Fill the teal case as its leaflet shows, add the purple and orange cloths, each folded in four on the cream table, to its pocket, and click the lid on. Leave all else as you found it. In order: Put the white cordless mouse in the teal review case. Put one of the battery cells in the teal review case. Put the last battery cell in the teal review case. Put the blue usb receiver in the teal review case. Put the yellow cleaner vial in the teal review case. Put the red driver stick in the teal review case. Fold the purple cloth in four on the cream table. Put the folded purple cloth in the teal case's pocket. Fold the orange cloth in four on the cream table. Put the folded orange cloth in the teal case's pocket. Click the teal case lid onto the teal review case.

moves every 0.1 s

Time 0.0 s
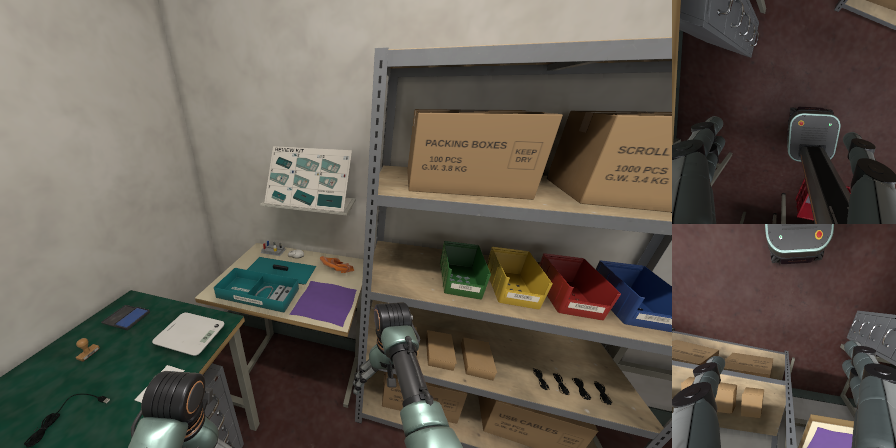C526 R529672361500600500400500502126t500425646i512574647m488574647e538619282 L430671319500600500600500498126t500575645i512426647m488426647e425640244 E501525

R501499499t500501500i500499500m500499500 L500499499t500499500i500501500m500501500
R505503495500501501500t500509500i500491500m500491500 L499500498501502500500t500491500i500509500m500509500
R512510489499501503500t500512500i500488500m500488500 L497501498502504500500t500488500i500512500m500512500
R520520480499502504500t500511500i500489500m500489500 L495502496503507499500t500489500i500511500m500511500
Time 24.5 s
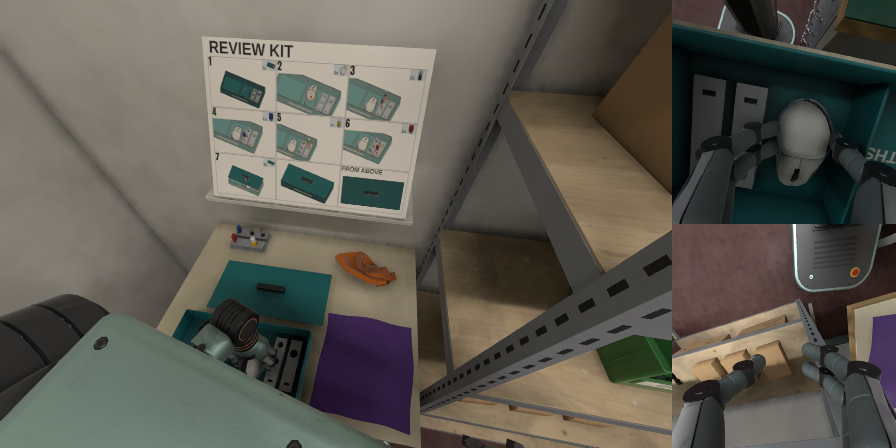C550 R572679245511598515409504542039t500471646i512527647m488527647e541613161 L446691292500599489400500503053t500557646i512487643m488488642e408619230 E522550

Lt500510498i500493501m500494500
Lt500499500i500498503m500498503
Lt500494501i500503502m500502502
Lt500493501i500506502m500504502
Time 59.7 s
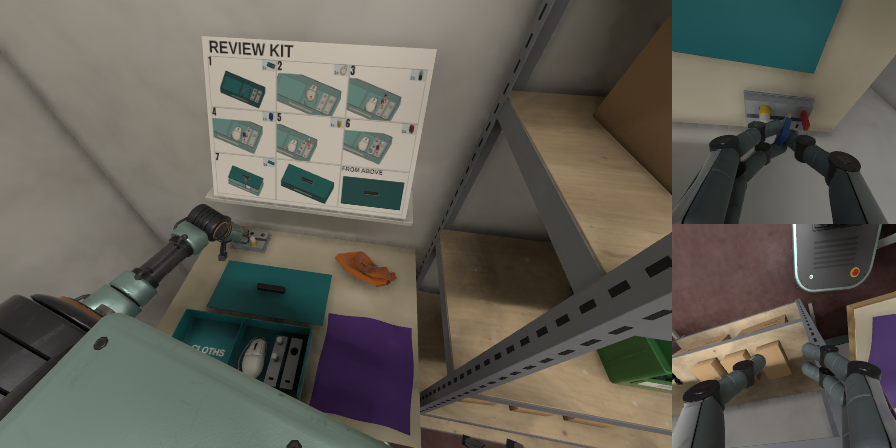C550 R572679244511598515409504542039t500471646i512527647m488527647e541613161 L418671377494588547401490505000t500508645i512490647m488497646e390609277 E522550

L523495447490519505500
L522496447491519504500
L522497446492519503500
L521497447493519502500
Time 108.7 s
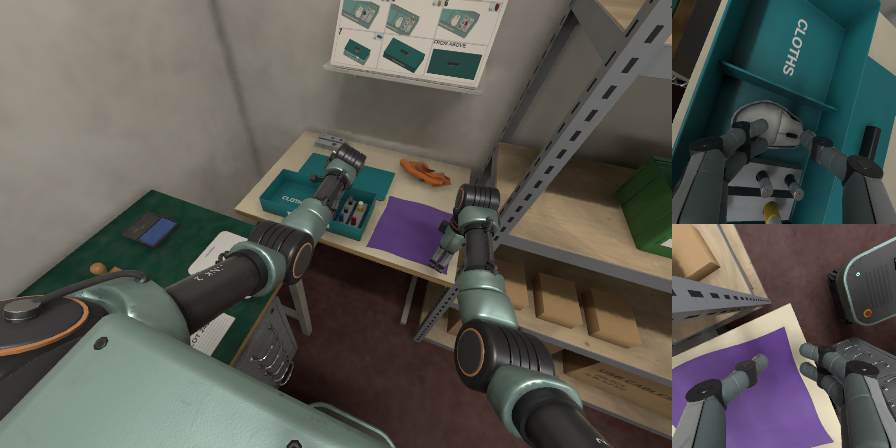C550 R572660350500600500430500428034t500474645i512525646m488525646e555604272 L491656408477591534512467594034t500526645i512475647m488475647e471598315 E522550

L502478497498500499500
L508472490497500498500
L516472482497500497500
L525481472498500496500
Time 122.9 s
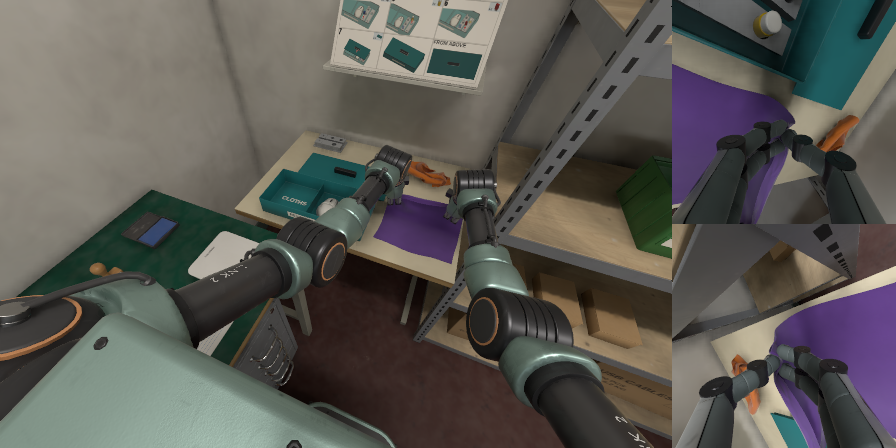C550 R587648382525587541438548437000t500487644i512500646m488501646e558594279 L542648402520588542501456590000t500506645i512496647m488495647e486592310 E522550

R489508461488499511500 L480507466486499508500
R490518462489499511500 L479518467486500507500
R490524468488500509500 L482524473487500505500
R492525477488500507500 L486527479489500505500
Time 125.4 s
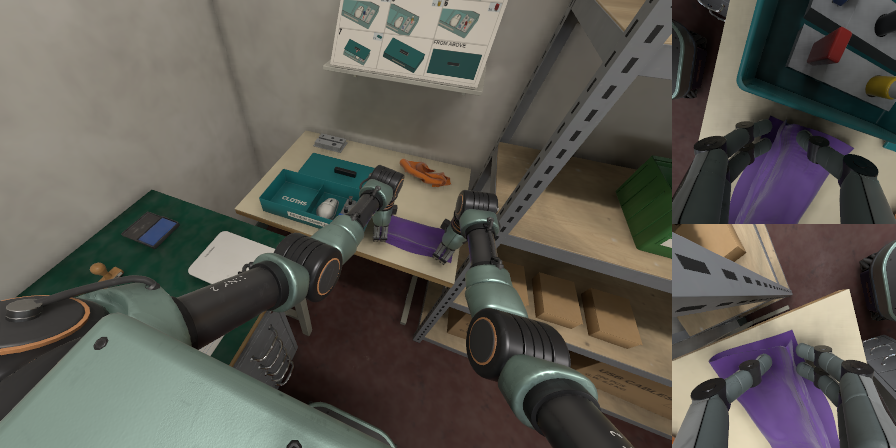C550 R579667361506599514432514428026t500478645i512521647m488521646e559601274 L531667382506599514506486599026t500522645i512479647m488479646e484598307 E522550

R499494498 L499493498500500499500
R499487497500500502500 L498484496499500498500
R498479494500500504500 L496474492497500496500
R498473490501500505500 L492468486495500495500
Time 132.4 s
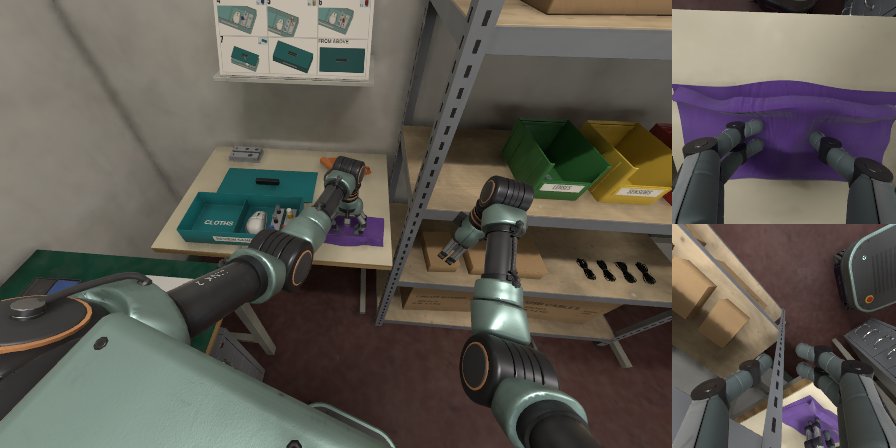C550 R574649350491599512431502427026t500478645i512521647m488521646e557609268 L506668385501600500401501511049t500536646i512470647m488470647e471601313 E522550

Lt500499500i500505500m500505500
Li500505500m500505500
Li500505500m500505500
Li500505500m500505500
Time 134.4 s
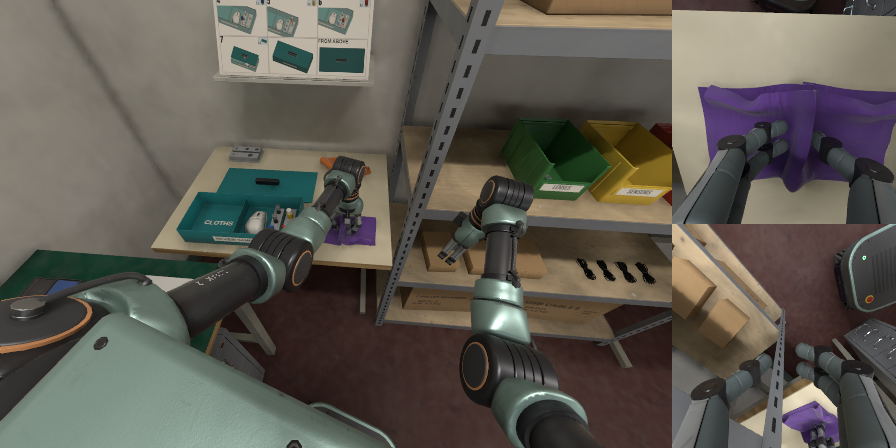C550 R574649350491599512431502427026t500478645i512521647m488521646e557609268 L506668385502600500401502511022t500537645i512497647m488499647e471601313 E522550

Lt500483496i500510494m500511494
Lt500473493i500516491m500517490
Lt500474492i500516491m500517490
Lt500481493i500514493
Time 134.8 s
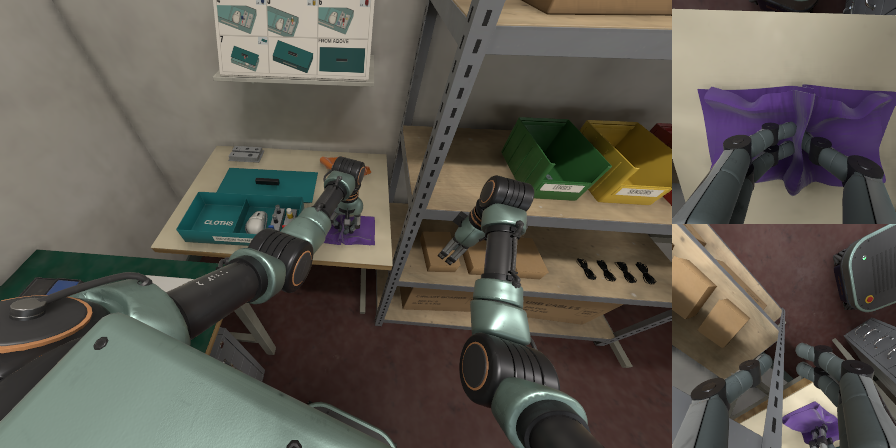C550 R574649350491599512431502427026t500478645i512521647m488521646e557609268 L506669385502600500401502511000t500522643i512505642m488506643e471601313 E522550

Lt500482493
hold
Lt500481493
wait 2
L499489498
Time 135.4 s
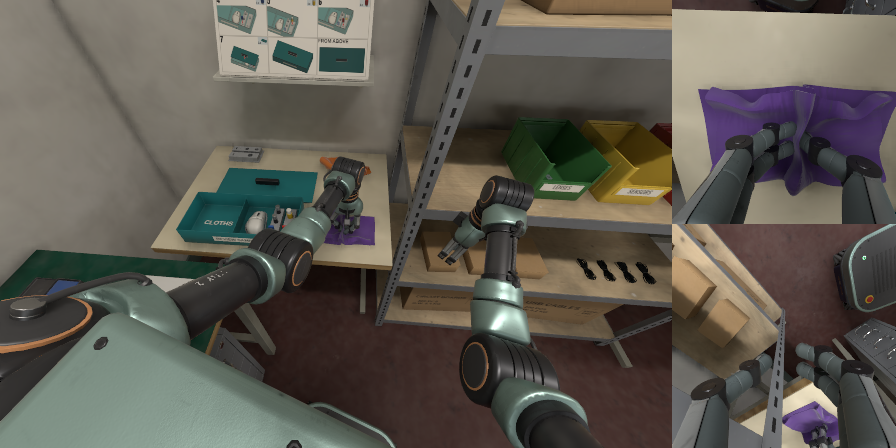C550 R574649350491599512431502427026t500478645i512521647m488521646e557609268 L506669385502600500401502511000t500522643i512506643m488506643e471601313 E522550

L499478498
L500469499
L500465498500499500500
L499463497501497499500
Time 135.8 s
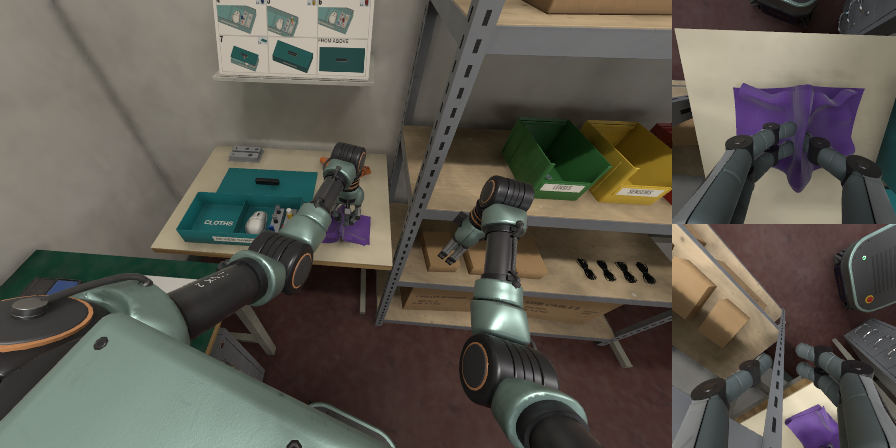C550 R574649349491599512431502427026t500478645i512521647m488521646e557609268 L506656385502600500401502510000t500522643i512506643m488506643e471602312 E522550

L499462496502494498500
L499461494505489496500
L498462490507485494500
L497471483507480493500
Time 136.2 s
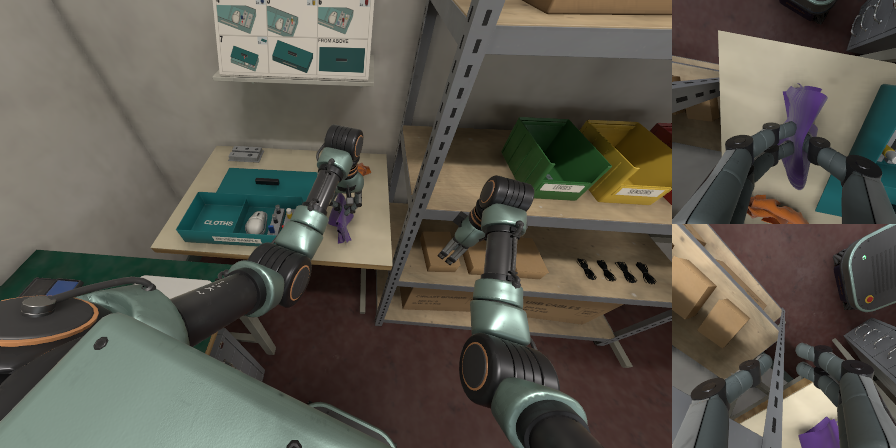C550 R574649349491599512431502427026t500478645i512521647m488521646e557609268 L505641382509599509401509493000t500522643i512506643m488506643e470606308 E522550

L496482478505476492500
L496492476502474491500
L496496476500475490500
L496498475499476489500
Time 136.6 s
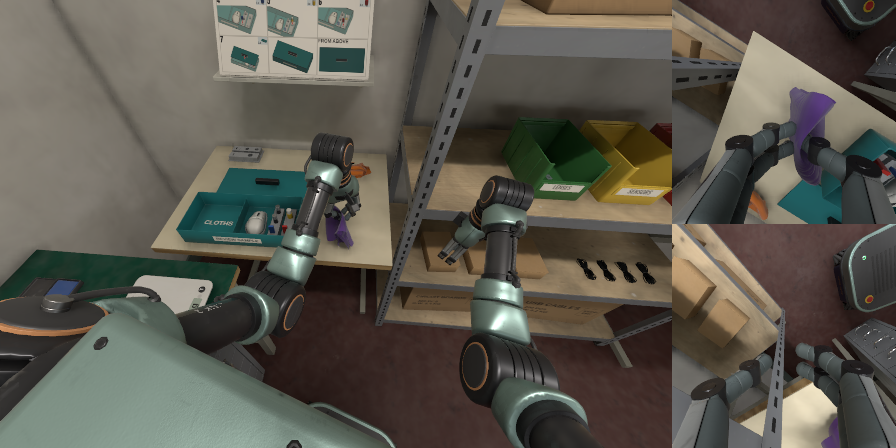C550 R574649350491599512431502427026t500478645i512521647m488521646e557609268 L504638373517597516411522459000t500522643i512506643m488506643e467616299 E522550

L496499474498475489500
L496499475497475489500
L497499475496476489500
L496500475494476489500
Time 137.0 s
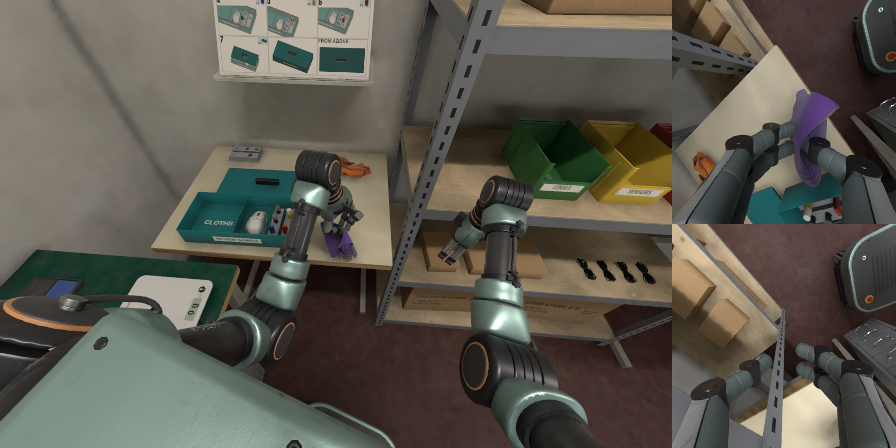C550 R574649350491599512431502427026t500478645i512521647m488521646e557609268 L503637363526594520436532431000t500522643i512506643m488506643e463623288 E522550

L496502474492476489500
L496504474490477490500
L497506474489477491500
L497508474489477493500
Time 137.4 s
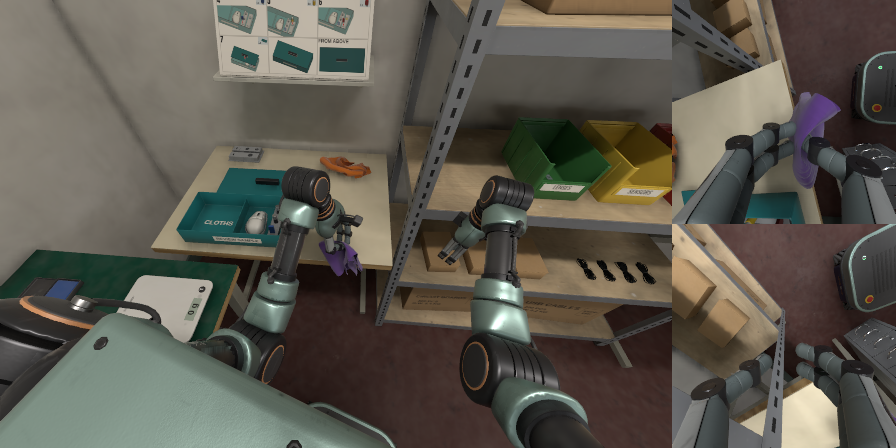C550 R574649350491599512431502427026t500478645i512521647m488521646e557609268 L502640352533593517467528410000t500522643i512506643m488506643e459627280 E522550

L498512474489477494500
L498522478488481498500
L499532487487486501500
L502534506488493506500
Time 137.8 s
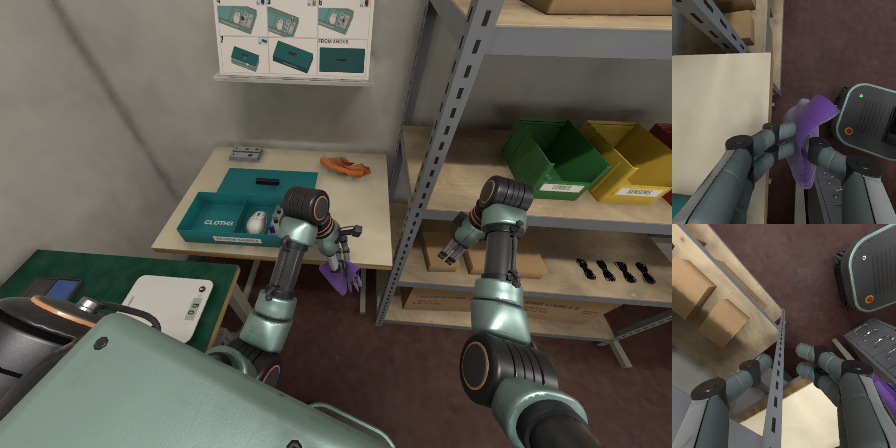C550 R574649350491599512431502427026t500478645i512521647m488521646e557609268 L501650345531595509491512401000t500522643i512506643m488506643e458629273 E522550

L504531523490498510500
L506522536492500515500
L506513539494500517500
L506506539497501515500
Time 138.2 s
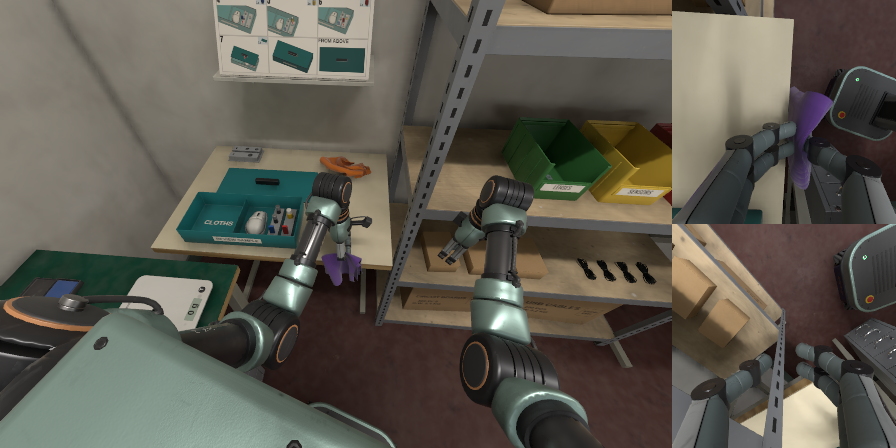C550 R574649350491599512431502427026t500478645i512521647m488521646e557609268 L503659359511599498491499400000t500521643i512505643m488506643e465623287 E522550

L504504537501501512500
L503503536502500508500
L503504534502500505500
L503505532
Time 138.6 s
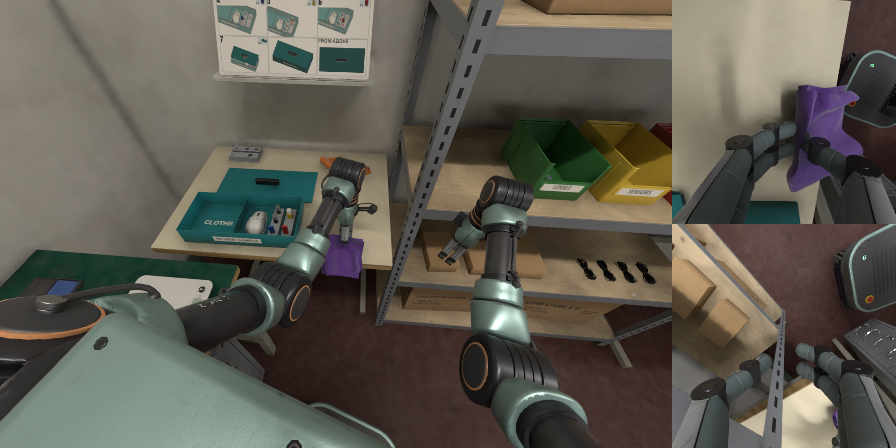C550 R574649350491599512431503427026t500478645i512521647m488521646e557609268 L504661374500600499490499400000t500521643i512505644m488506643e470612302 E522550

L503507531
L502507527
L501506521
L500503511
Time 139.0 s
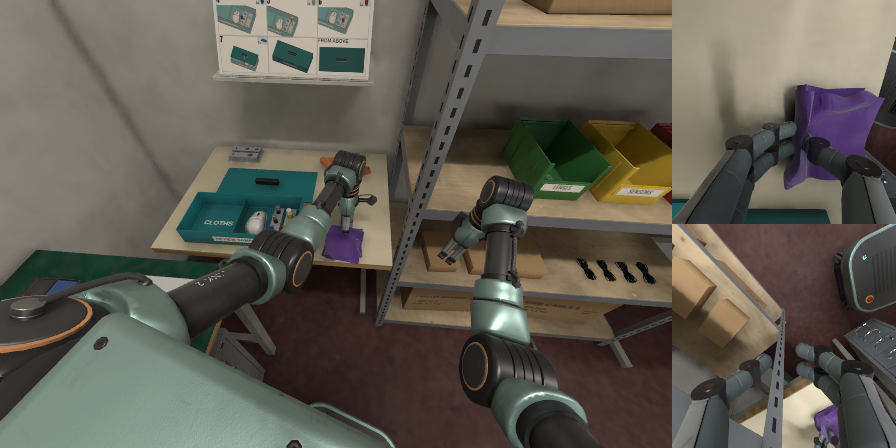C550 R574649349491599512431502427026t500478645i512521647m488521646e557609268 L505664385500600499490499400000t500521643i512505644m488506643e471601312 E522550

L500500503
hold
hold
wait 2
L500498498
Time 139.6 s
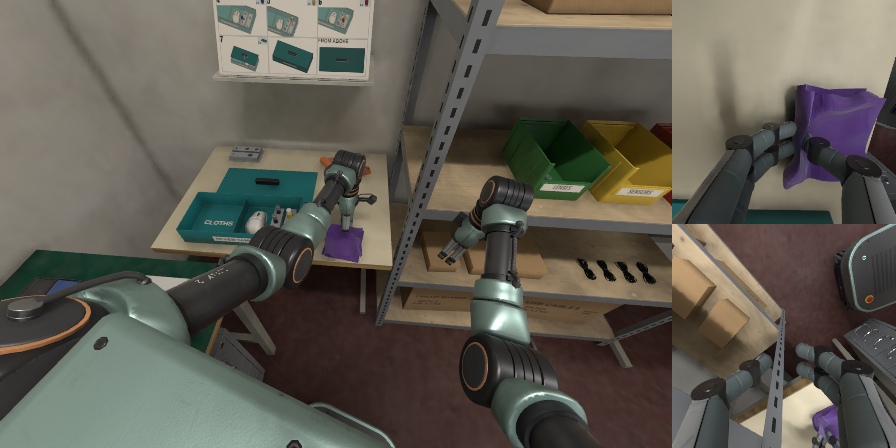C550 R574649349491599512431502427026t500478645i512521647m488521646e557609268 L505664386500600500490500400000t500521643i512505644m488506643e471600313 E522550

L500498497
hold
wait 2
Lm500513492
Lt500487496i500503497m500503497
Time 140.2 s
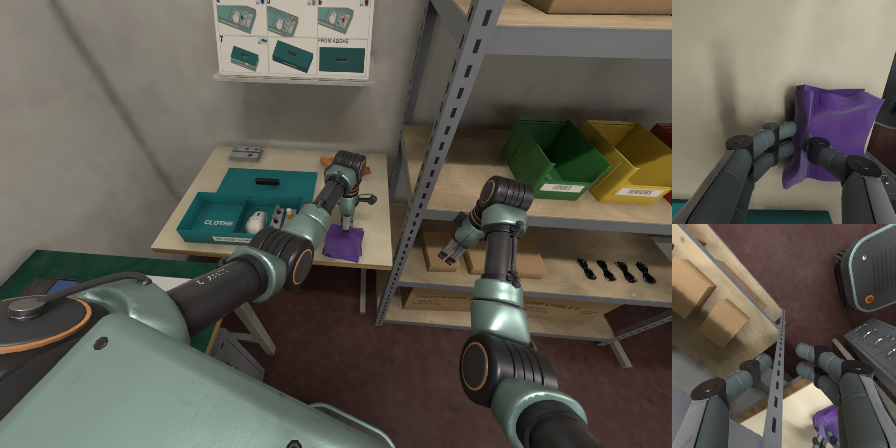C550 R574649349491599512431502427026t500478645i512521647m488521646e557609268 L505664385500600500490500400000t500521643i512505644m488506643e471601313 E522550

Lt500497500i500484502m500484502
Lt500504502i500472503m500472503
Lt500507503i500472503m500472503
hold
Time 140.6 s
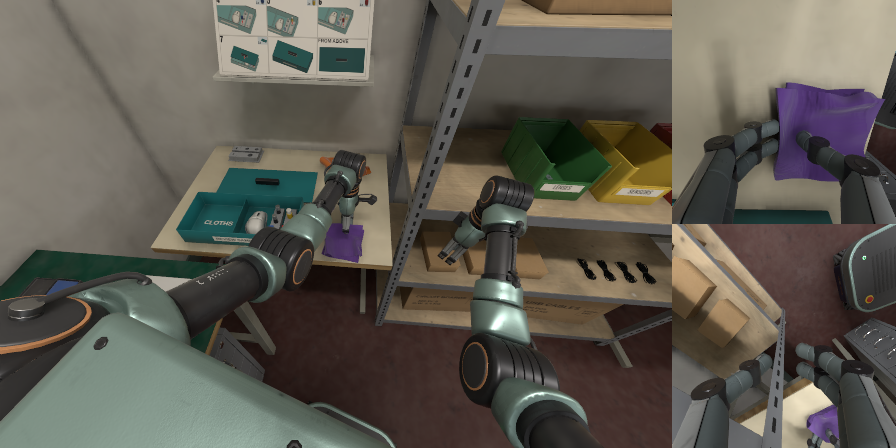C550 R574649349491599512431502427026t500478645i512521647m488521646e557609268 L505664385500600500490500400023t500523645i512483646m488483646e472601313 E522550

Lt500503501i500492500m500492500
hold
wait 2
L500499500501500500500
L500498505502500500500
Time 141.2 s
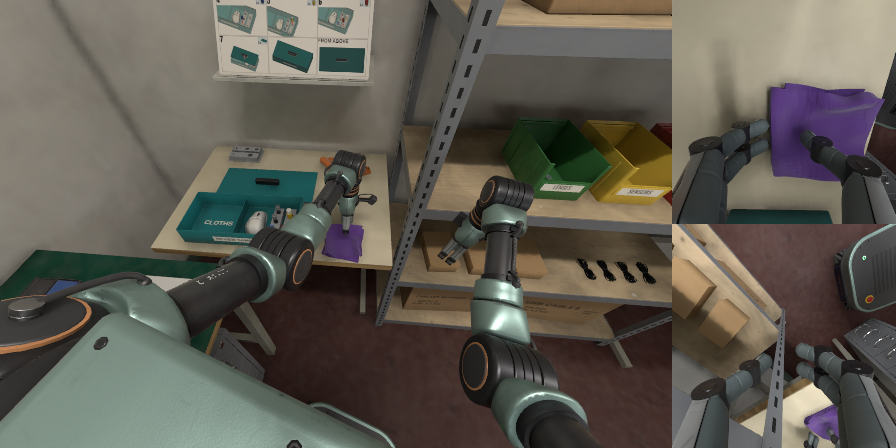C550 R574649349491599512431502427026t500478645i512521647m488521646e557609268 L505664386500600500490500400034t500526646i512475646m488475646e472601313 E522550

L501497510504500500500
L501496515505500499500
L501494517505500499500
L501488518
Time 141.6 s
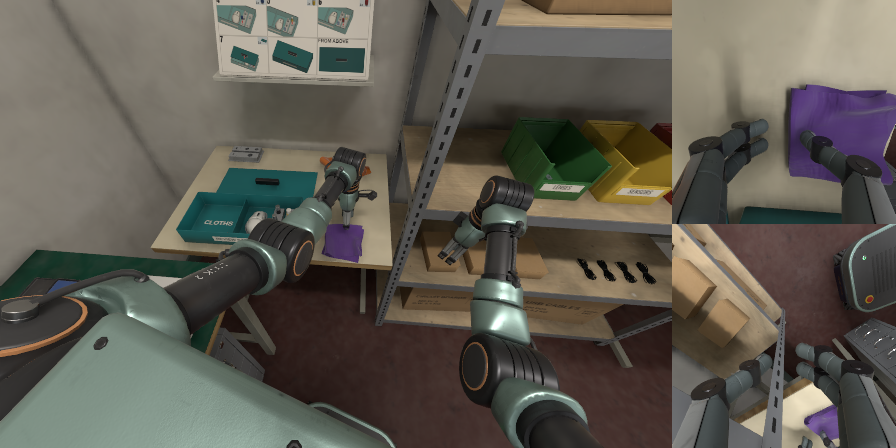C550 R574649349491599512431502427026t500478645i512521647m488521646e557609268 L506663392501600506490506401034t500526646i512475646m488475646e472597316 E522550

L501481516502500500500
L500478505
L499479492
L498486490
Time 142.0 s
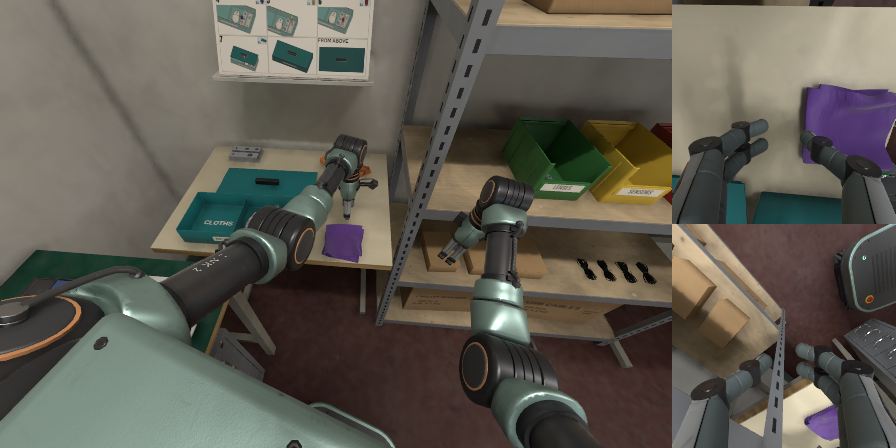C550 R574649349491599512431502427026t500478645i512521647m488521646e557609267 L506656395501600507490507401034t500526646i512475646m488475646e472594317 E522550

L499494494
hold
hold
L498504493499499500500i500499500m500499500
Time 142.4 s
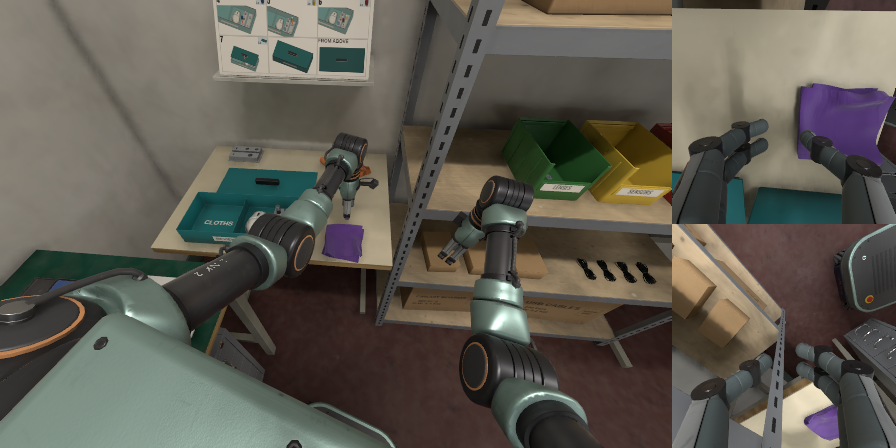C550 R574649349491599512431502427026t500478645i512521647m488521646e557609268 L506655394501600507490507401034t500526646i512475646m488475646e472595317 E522550

L495510486497498500500
L493518479495498500500
L492521479495498501500
L494522484496499501500
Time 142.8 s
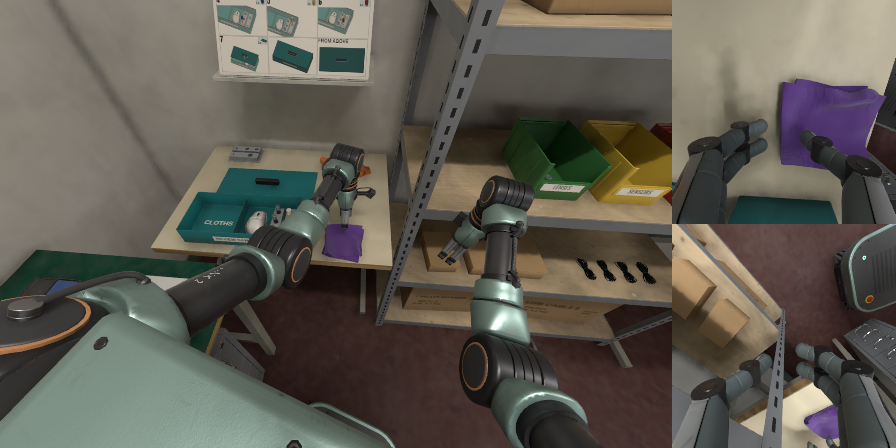C550 R574649349491599512431502427026t500478645i512521647m488521646e557609268 L504661387500600501493501400035t500526646i512474646m488474646e471601313 E522550

L497519492498499500500
L499515496
L499511498
L500505498
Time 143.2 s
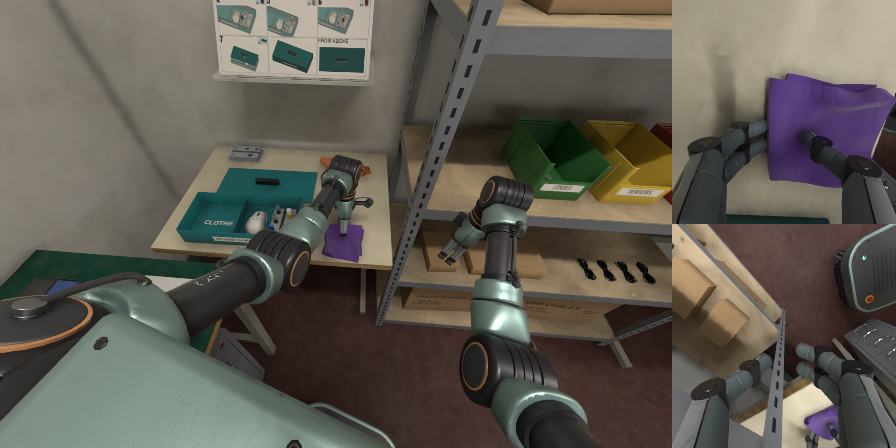C550 R574649349491599512431502427026t500478645i512521647m488521646e557609268 L503668385500600500494500400035t500526645i512474646m488474646e470602313 E522550

Lt500501500
hold
hold
L499502497t500497500i500505500m500504500
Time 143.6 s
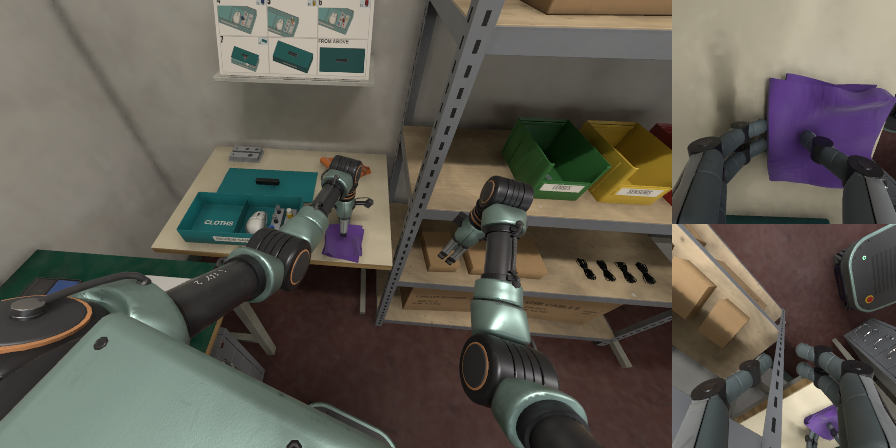C550 R574649350491599512431502427026t500478645i512521647m488521646e557609268 L503668386500600499494499400035t500526645i512474646m488474646e470601314 E522550

L499502495
L500502494m500504500
L500502495t500497501i500505500m500504500
L499502495t500497501i500505500m500504500
